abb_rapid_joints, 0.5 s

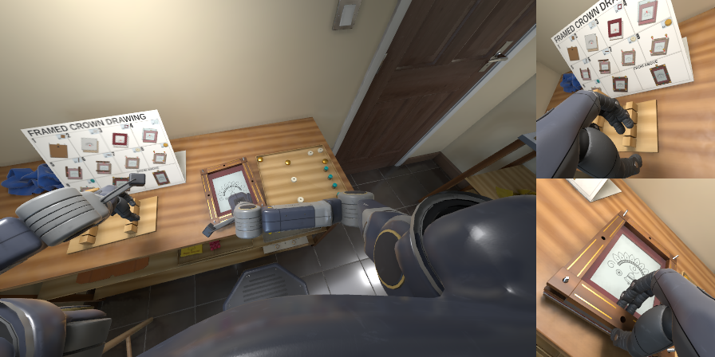R joints 23 37 -102 106 -1 -86 76, 366 34 842, 1 1 -100, 99 16 1, 23, tips 15 28 125, 24 66 125, 6 66 126, -10 43 56, -22 42 51. L joints 83 95 -102 134 47 -76 91, 373 311 1001, 0 0 -100, -87 -50 0, 35, tips 15 -22 124, 24 -71 125, 7 -72 125, -10 -40 66, -21 -39 60. Torso joints 620. Base. Head -13 57. Camera 100 -14 1468, 53 -12 -84, -22 -97 0
T_ROB_R: MoveAbsJ [23.3,36.5,-101.6,105.5,-0.6,-85.5,75.6], vmax, fine, tool0;
T_ROB_R: g_MoveTo 22.9;
T_ROB_R: Set_thumb [15.0,27.8,124.5];
T_ROB_R: Set_index [23.8,65.8,125.4];
T_ROB_R: Set_middle [6.0,65.6,125.7];
T_ROB_R: Set_ring [-9.9,42.5,55.9];
T_ROB_R: Set_little [-21.7,41.5,50.7];
T_ROB_L: MoveAbsJ [82.8,94.6,-102.2,134.3,46.8,-75.6,90.7], vmax, fine, tool0;
T_ROB_L: g_MoveTo 34.8;
T_ROB_L: Set_thumb [14.6,-21.6,124.0];
T_ROB_L: Set_index [23.6,-71.2,124.9];
T_ROB_L: Set_middle [6.6,-71.5,125.3];
T_ROB_L: Set_ring [-9.7,-39.8,66.0];
T_ROB_L: Set_little [-21.4,-39.5,59.5];
Set_torso [620.0];
Set_base [0.0,0.0,0.0];
Set_head [-13.0,57.3];

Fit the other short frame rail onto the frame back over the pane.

T_ROB_R: MoveAbsJ [23.9,35.9,-102.8,104.4,-1.4,-84.2,76.1], vmax, fine, tool0;
T_ROB_R: g_MoveTo 9.1;
T_ROB_R: Set_thumb [15.0,29.8,124.0];
T_ROB_R: Set_index [23.8,65.4,124.9];
T_ROB_R: Set_middle [6.0,65.1,125.2];
T_ROB_R: Set_ring [-10.0,42.7,55.6];
T_ROB_R: Set_little [-20.9,40.8,51.2];
T_ROB_L: Set_thumb [14.7,-21.5,124.0];
T_ROB_L: Set_middle [6.5,-72.1,125.2];
T_ROB_L: Set_little [-21.1,-39.5,59.0];
Set_head [-12.9,57.2];
